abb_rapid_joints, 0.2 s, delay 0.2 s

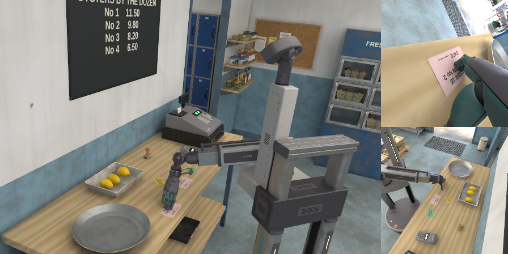R joints -70 80 87 -146 70 78, 170 587 899, 17 17 -97, -92 38 -10, 93, tips 15 -37 105, 21 131 99, 4 133 102, -13 132 99, -32 124 77. Torso joints 711. Camera -1243 1150 1895, 85 -39 -35, -38 -92 9
MoveAbsJ [-69.5,79.5,87.4,-146.3,69.9,77.6], vmax, fine, tool0;
g_MoveTo 93.1;
Set_thumb [15.4,-37.5,105.2];
Set_index [21.2,130.6,99.0];
Set_middle [4.4,132.8,102.3];
Set_ring [-12.7,132.4,98.9];
Set_little [-31.9,123.9,76.7];
Set_torso [711.0];

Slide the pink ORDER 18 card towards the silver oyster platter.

MoveAbsJ [-74.7,79.7,94.9,-147.5,68.2,80.9], vmax, fine, tool0;
Set_thumb [15.4,-37.7,104.9];
Set_index [21.8,129.9,98.9];
Set_middle [5.2,131.5,103.5];
Set_little [-32.4,123.6,77.0];
